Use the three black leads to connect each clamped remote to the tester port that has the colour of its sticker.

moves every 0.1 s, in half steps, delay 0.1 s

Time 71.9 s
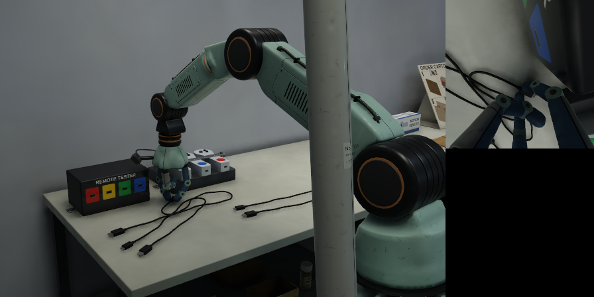C516 R466626557500600501527500596021t500528602i511507646m487507647e518523500

Ri501502502
Rm504500498
R503506499
hold
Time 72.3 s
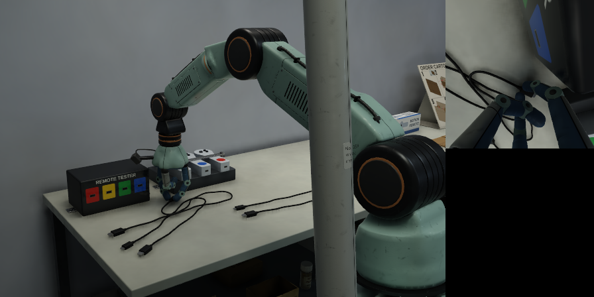C516 R466626557500600501527499596021t500528602i512507647m489507646e518523500

R505506498
R505506498
Ri497500499m497500502
Ri495500497m494499503
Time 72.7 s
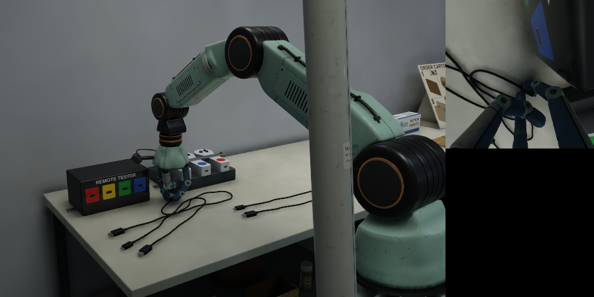C516 R466626557499600501527499596021t500528602i514507648m491507645e519522500

Ri492499496m492499504
Ri492500496m493499503
Ri495500498m500500499
Ri498501500m504501497
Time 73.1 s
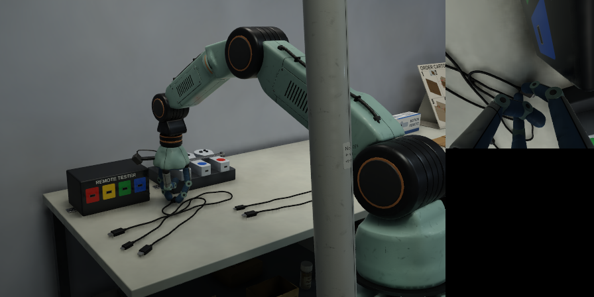C516 R467626557500600501527499596021t500528602i509506645m484506649e519522500

Ri502501503m508502495
Ri508505500m498505498
Ri510507498m492506500
Ri510508498m484507503
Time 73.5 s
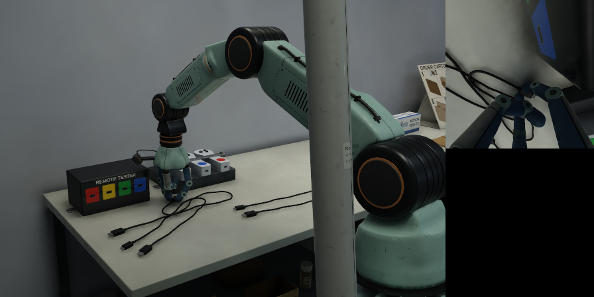C516 R467626557500600501527500596022t500528602i511507646m487507646e519522500

Ri506504499m491502502
Ri499498502m498500501
Ri496496502m503498501
Rm506497501
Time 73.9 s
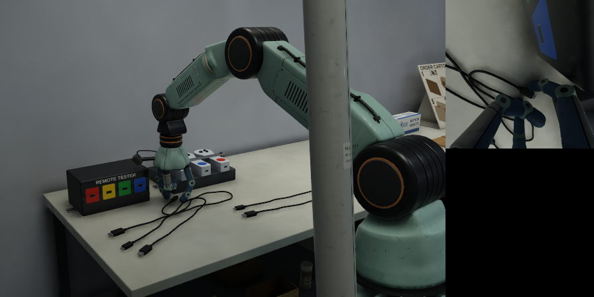C516 R467626557500600500527500596037t500528602i519513644m476512648e519523500

Ri497498500m508496500
Rm508495499
Rm506497498
Rm501499498
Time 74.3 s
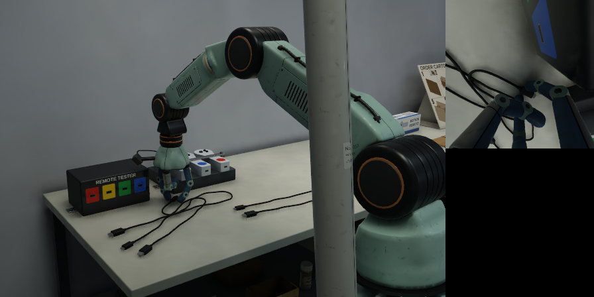C516 R467626557500600500527500596028t500528602i515510645m483509648e519523500

Rm495503499
Ri500499501m494504500
Rm495504501
R503500499500502500500
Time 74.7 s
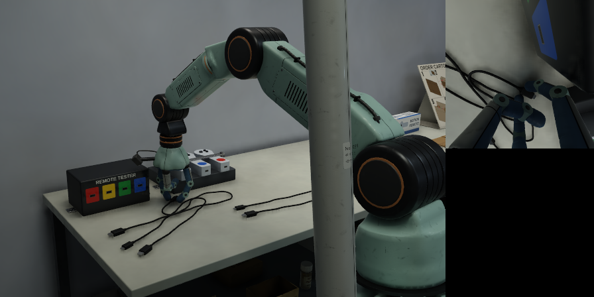C516 R467626557500600500527500596029t500528602i515510645m481509646e519523500

R504500500500504500500
R504498500500504500500m499501500
R504498497500504500500
hold
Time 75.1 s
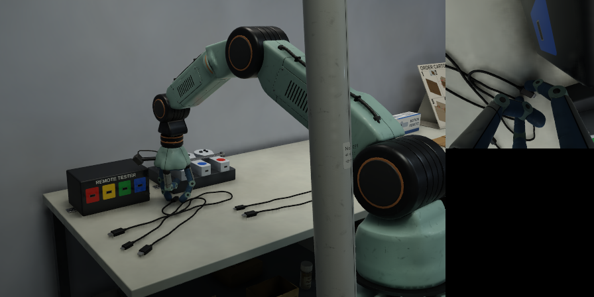C516 R467626557500600500529500596031t500528602i515509646m479512647e519522500

hold
hold
hold
hold
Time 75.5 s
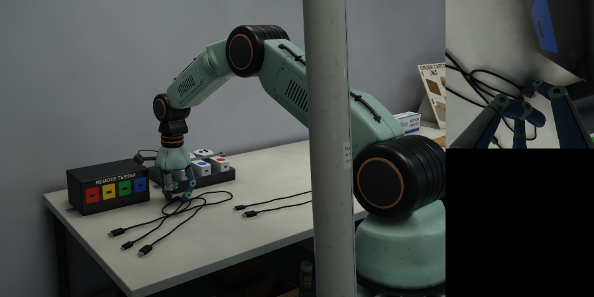C516 R468626557500600500530500595031t500528602i515509646m479512647e519522500

hold
Ri493496501m513493500
hold
Ri494496500
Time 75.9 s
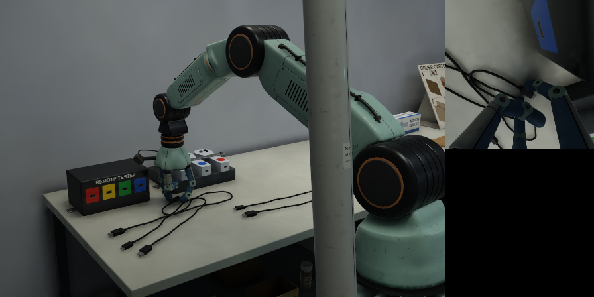C516 R468626557500600500530500595029t500528602i514508647m480511647e519522500

Ri495497498m508496498
Ri491497497m512494496
Ri488497495m515493494
Ri485498493m518493491
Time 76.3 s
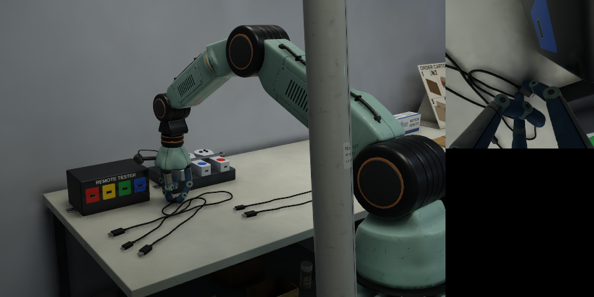C516 R468626557500600500530500595021t500528602i512505648m488506648e519522500

Ri482499491m520495488
Ri479500489m520497488
hold
hold
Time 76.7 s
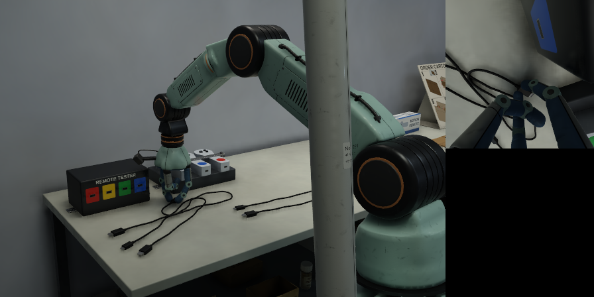C516 R468626557500600500530500595019t500528602i512504648m489503647e519522500

hold
R500496500
R500490500
R500484500
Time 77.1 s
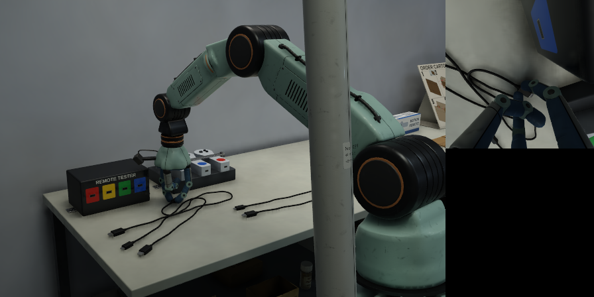C516 R468626557500600500530500595019t500528602i512504647m489503647e519522500

R500480500
R500478500i499497500m500505502
R500478500i499495500m500509503
R500480500i499492499m500511503
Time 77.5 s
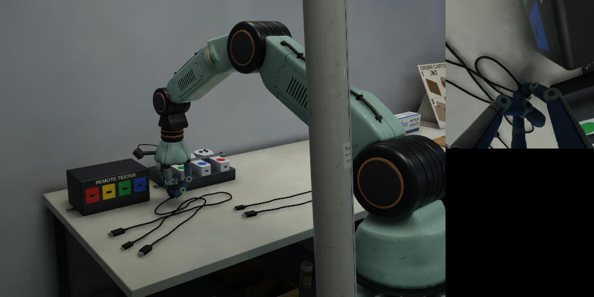C516 R468622557500600501530500595017t500528602i509508647m491502646e520519499

R500486500i496491497m502510501
Ri493494496m503504499
Ri492499496m504496497
hold
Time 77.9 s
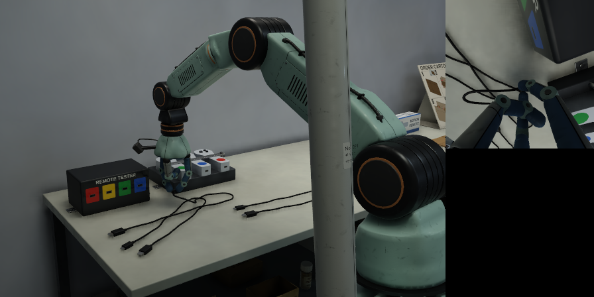C516 R468619557500600501530500595020t500528602i509499646m491514649e520518498

Ri501509502m500488498
Ri502516503m501483496
Ri501522502m504479493
Ri499518499m506486493
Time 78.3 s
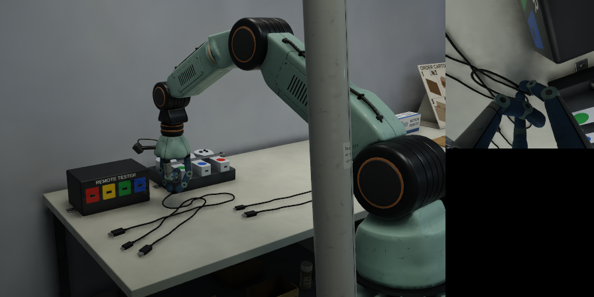C516 R468619557500600500530500595018t500528602i510505648m489504647e520518498

Ri500499499m502503500
Ri500489500m500511504
Ri509492500m493515505
Ri509497499m488513502
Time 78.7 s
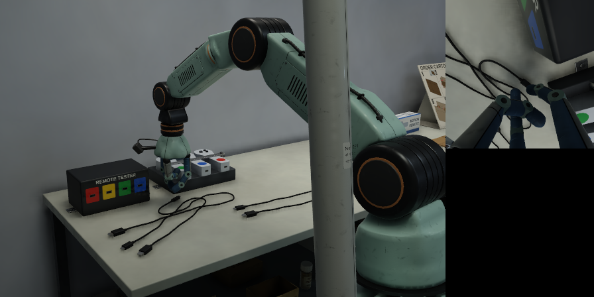C516 R468619557500600500530500595019t500528602i510514647m493498644e520518498

hold
hold
hold
hold
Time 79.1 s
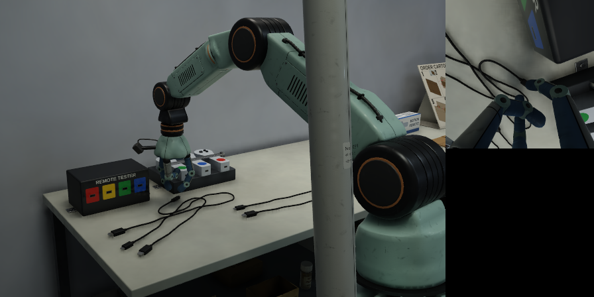C516 R468619557500600500530500595030t500528602i518510646m483510646e520518498

hold
hold
hold
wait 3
R499504502500504500500
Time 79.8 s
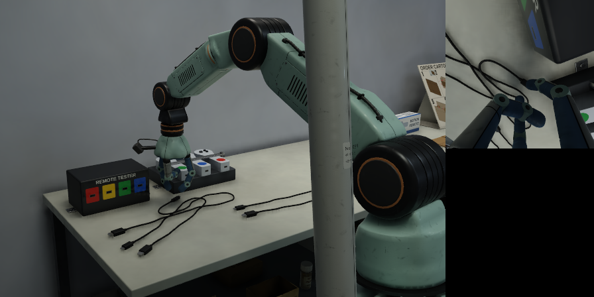C516 R468619557500600500530500595031t500528602i518511646m481511646e520518498

R499510502498506499500
R499512502498510499500
R499512502500514500500
R499514502500516500500
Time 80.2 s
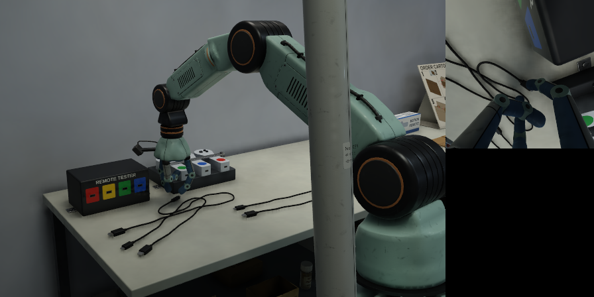C516 R467620557500600500535500594031t500528602i518511646m481511646e520520499

R499514502500514500500
R497516501500512500500
R497516501500508500500
R499514502500504500500
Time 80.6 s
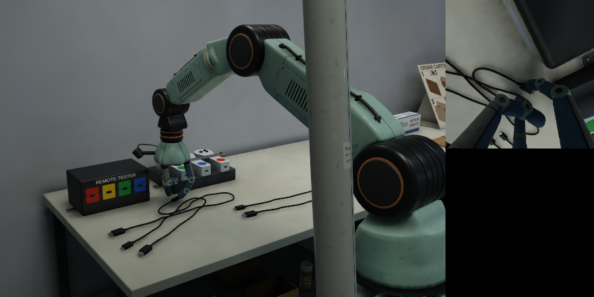C516 R467624557500600500545500589031t500528602i518511646m481511646e519522500

R500512500
hold
R500502500
hold
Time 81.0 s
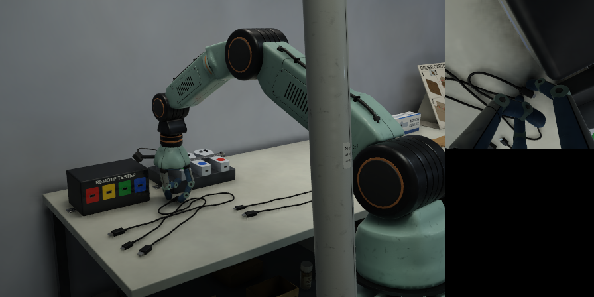C516 R467626557500600500547500589031t500528602i518511646m481511646e519523501

hold
Ri495497500m505497500
hold
hold
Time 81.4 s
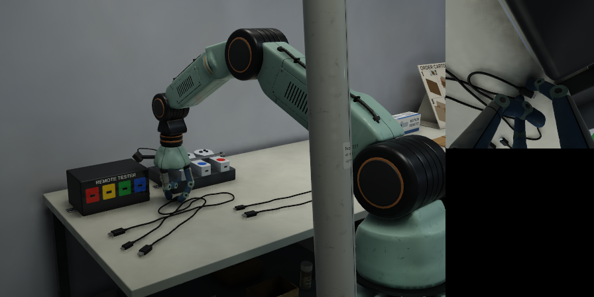C516 R467626557500600500546500589028t500528602i516510647m483509646e519523501

Rm502499500
hold
hold
hold
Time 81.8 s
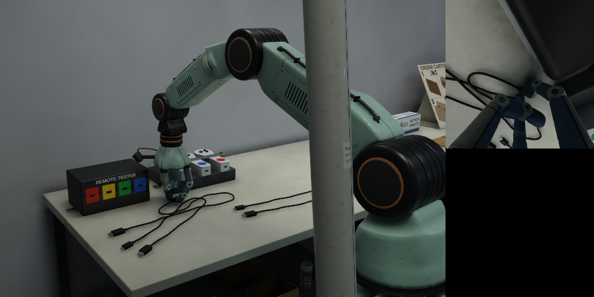C516 R467626557500600500546500589024t500528602i514508646m486508646e519523501

hold
hold
R501500498
R504500497500502500500
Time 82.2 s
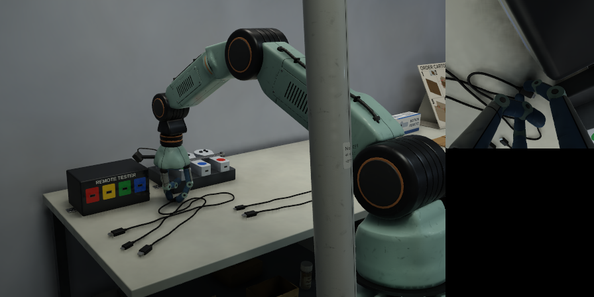C516 R467626557500600500546500589024t500528602i514508646m486508646e519523501

hold
R503502499502502501500i498499500
R503502499502504501500
R504500497
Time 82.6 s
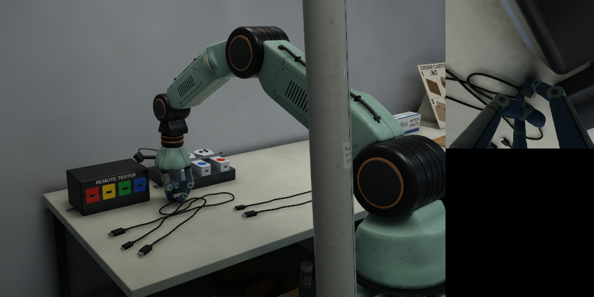C516 R468626557500600500548500588024t500528602i514508647m486508646e519522500

R504500497500502500500i498500500m502500500
hold
R501500498500502500500i498501500m503499500
Ri499501500m504499500
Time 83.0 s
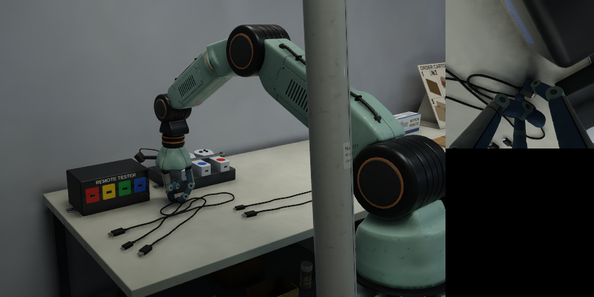C516 R468626557500600500549500587024t500528602i513507647m486508647e519521500

R500500500i499501499
Rm504499499
Ri499501498m504499497
R500502500m503499496
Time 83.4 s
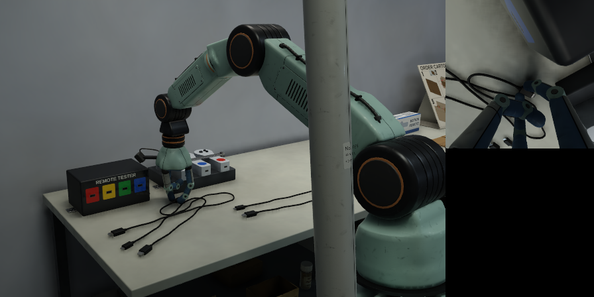C516 R468626556500600500550500587023t500528602i514508647m487507648e519521500

hold
R503500499
R503500499
hold
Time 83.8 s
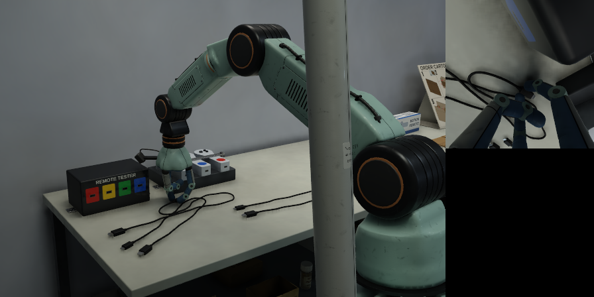C516 R469626556500600500550500587023t500528602i515509646m488507645e520521500

hold
hold
hold
R500498500
R499496502
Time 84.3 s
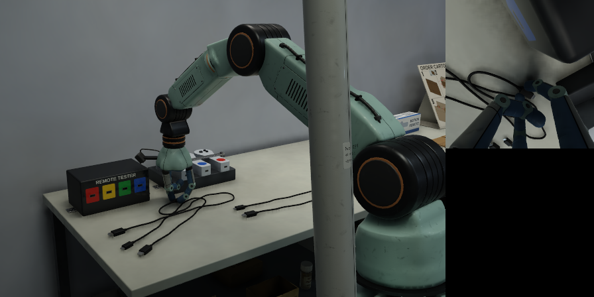C516 R469626556500600500550500587023t500528602i515509646m488507645e520521500

R497496501
hold
hold
hold
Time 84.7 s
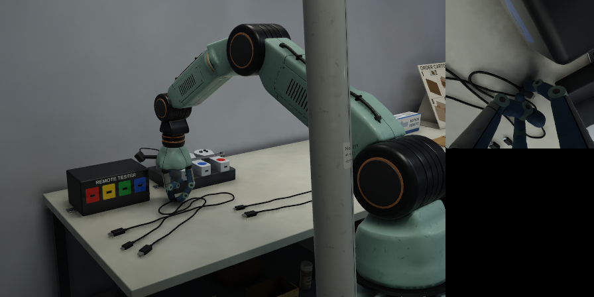C516 R468626556500600500550500587023t500528602i515509646m488507645e520521500

hold
Ri494496501m503498503
Ri490493500m507496501
Ri489493500m511494500
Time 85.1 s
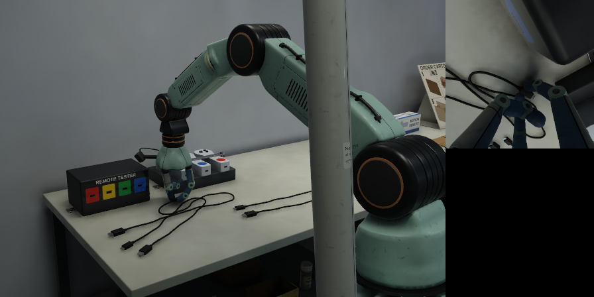C516 R468626556500600500550500587023t500528602i514508647m488507646e520521500

Ri487493498m511495499
R500500500i485495495m513497497
R500502500i484498491m514500493
hold
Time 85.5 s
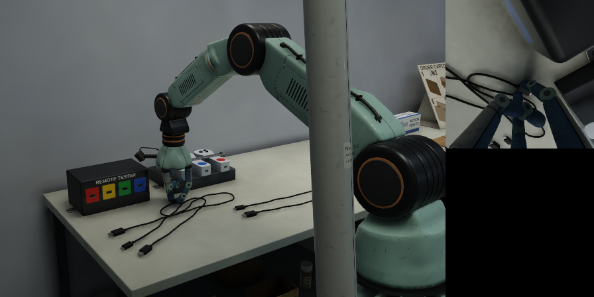C516 R468625557500600500550500587019t500528602i511502650m487503651e520521500

hold
hold
hold
hold
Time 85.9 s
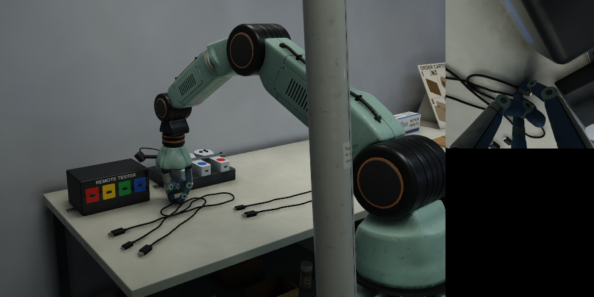C516 R468626557500600500550500587019t500528602i511503648m487504649e520521500

R500496500
R500492500
R500486500
R500482500
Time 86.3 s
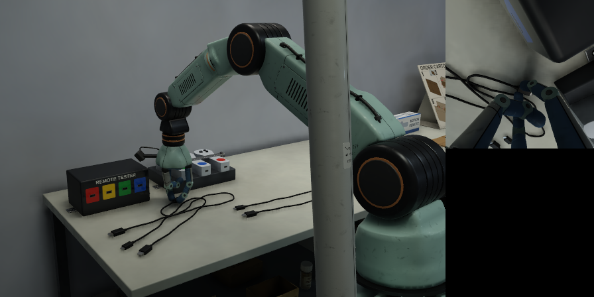C516 R468625557500600500550500587019t500528602i511503648m487505649e520521500

R500478500
R500478500
R500480500
R500488500
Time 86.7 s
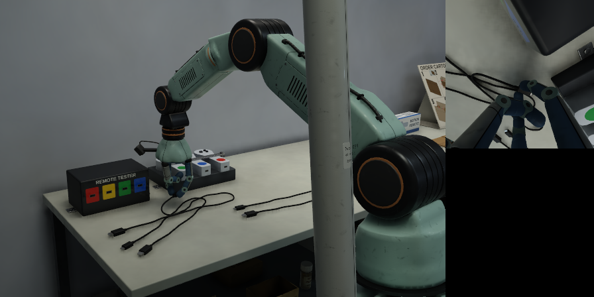C516 R468620557500600500550500587019t500528602i511503648m487505649e521518499

R500494500
hold
hold
hold
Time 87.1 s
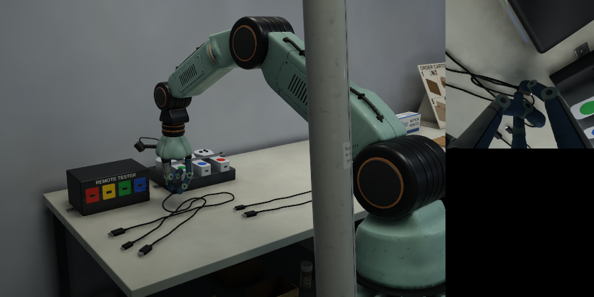C516 R468619557500600500550500587019t500528602i511503648m487505649e521517498

R505490503499494502500
R511482505499488502500
R514480507501478503500
R516482508501470503500
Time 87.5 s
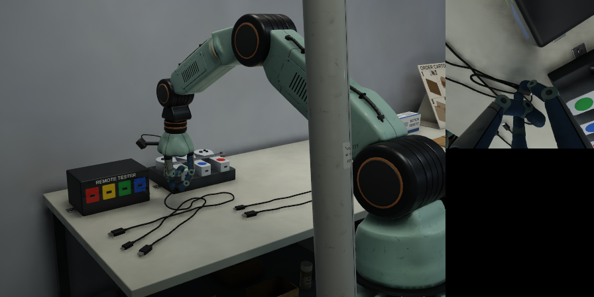C516 R470616557499600500544500590019t500528602i511503648m487505649e522516498

R521486508501464503500
R522490509500458504500
R523492512500456504500
R523494512500456504500
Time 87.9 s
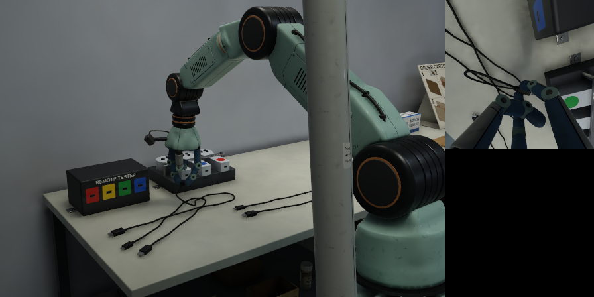C516 R474613559496600500516501599019t500528602i511503648m487505649e525513498

R521496513500456504500
R521498513500456504500
R520500514500456504500
R519500516498456504500
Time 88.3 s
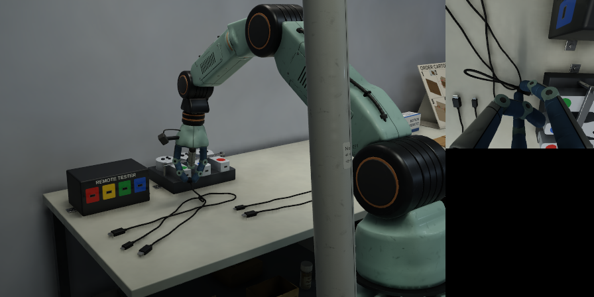C516 R479613562493600498482501598019t500528602i511503648m487505649e529512500

R516502517498462504500
R512504520498466504500
R505508521499476502500
R498508521500486500500
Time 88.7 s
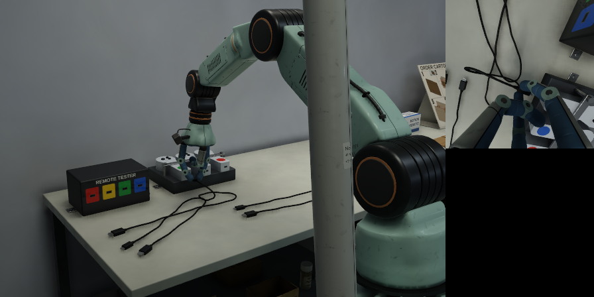C516 R482613566491599494456501590019t500528602i511503648m487505649e530514503

R497506514
hold
hold
hold
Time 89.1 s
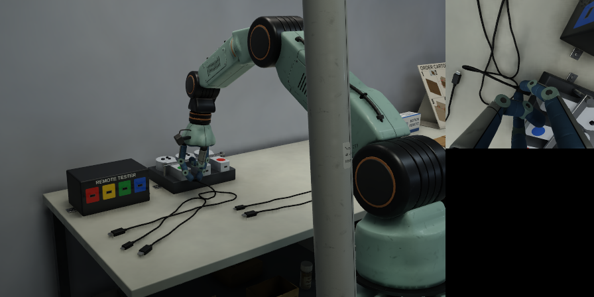C516 R482614568492599494452501588019t500528602i511503648m487505649e530517505

R496500503501500503500
R495500506503498504500
R494500508504498504500
R493500510504498504500
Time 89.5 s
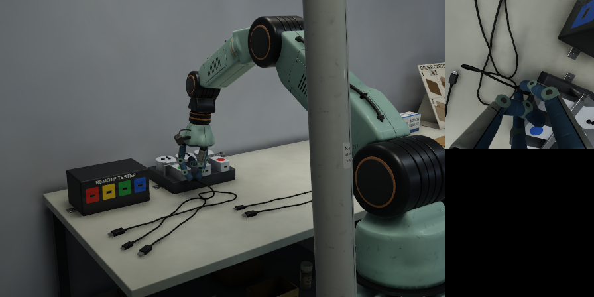C516 R481614569490599495452499588019t500528602i511503648m487505649e530517505

R495498511
R496500507502500501500
hold
hold
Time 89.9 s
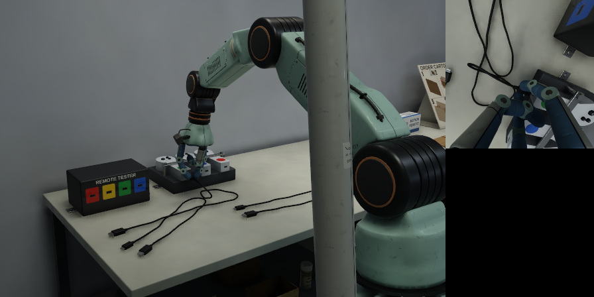C516 R480614571488599497451497587018t500528602i510503647m488505649e530518505

hold
hold
hold
hold
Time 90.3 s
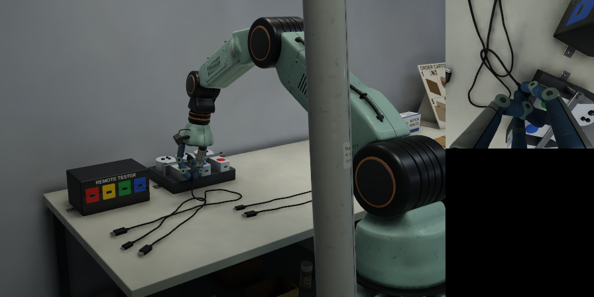C516 R480614571488599497451497587016t500528602i509505648m491503647e530518505

hold
R504502488
R506506474500498500500
R508506466500488500500
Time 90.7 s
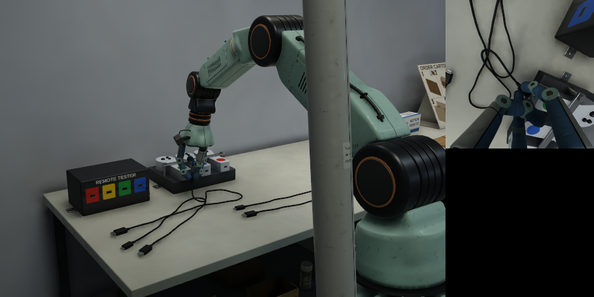C516 R480615569488599497451497587016t500528602i509505648m491503647e530517505

R507506468501476498500
R505508469501468498500
R503508468499466497500
R502506470500466496500
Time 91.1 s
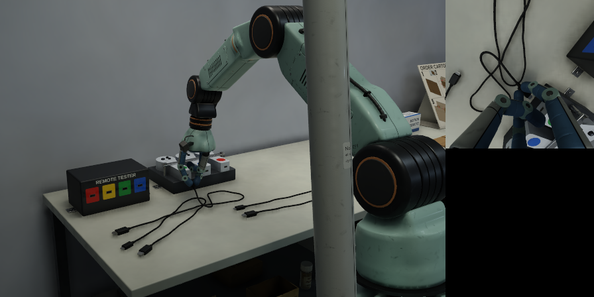C516 R482616562490599496435497576016t500528602i509505648m491503647e531512502

R499506470502466496500
R497506471501466498500
R497506474501464498500
R497506474501464498500
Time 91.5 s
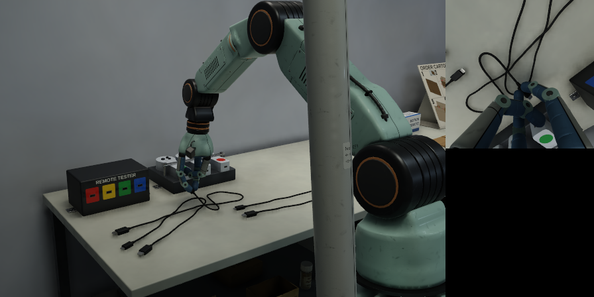C516 R481618555493600495418498557016t500528602i509505648m491503647e530510499

R496504473501466498500
R496504473501466498500
R495504475503466499500
R493506474503464499500
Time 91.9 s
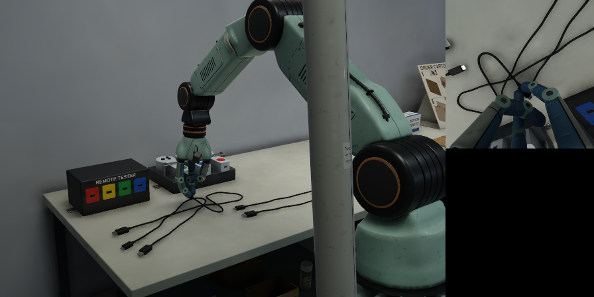C516 R481619550496600494406498533016t500528602i509506648m491503647e528508497

R491506473501464498500
R490504475501466498500
R490504475503466499500
R489504472503464499500
